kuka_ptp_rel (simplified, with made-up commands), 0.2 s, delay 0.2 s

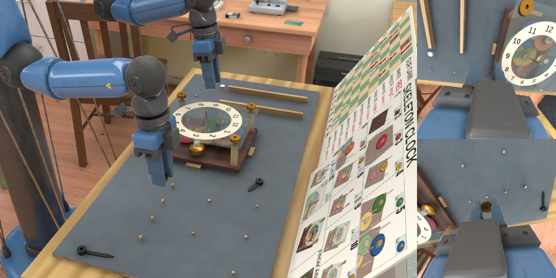R joints 8 9 95 -1 -99 -3, 497 -286 89, 8 -1 -100, -9 -100 0, 23. L joints -16 7 103 1 -100 16, 487 86 125, 17 -5 -98, -1 -100 5, 31. Torso joints 818. Base. Camera 822 -965 685, -26 79 -56, 95 31 0

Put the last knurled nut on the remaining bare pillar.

R: PTP_REL {A1 -6.31, A2 -2.52, A3 5.13, A4 -0.38, A5 -2.72, A6 3.14}
R: GRIP(0.0)
L: PTP_REL {A1 -0.05, A2 -0.03, A3 0.07, A4 -0.03, A5 -0.02, A6 0.04}
